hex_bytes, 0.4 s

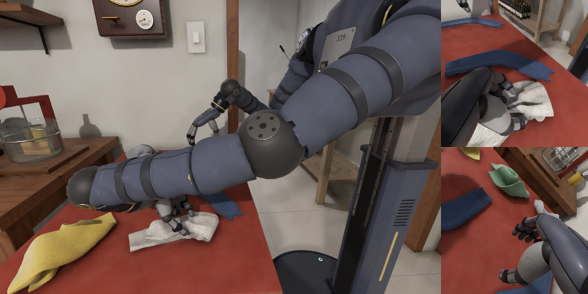R -66 252 717, 0 100 1, -98 0 -20, 66, tips 15 6 124, 21 87 125, 4 87 125, -12 88 121, -27 88 110. L -90 333 392, 58 81 -9, -15 0 -99, 28, tips 15 -17 124, 15 -77 126, 7 -44 74, -10 -40 66, -21 -40 60. Base. Camera 1161, -1 35 94, 100 3 0

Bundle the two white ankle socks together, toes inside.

8008008008008008004F580080080080080080080080080080080080080080080082A8077A67FA7AB7FCAD97FE8168008007E8800800800800800800800800800800800800800
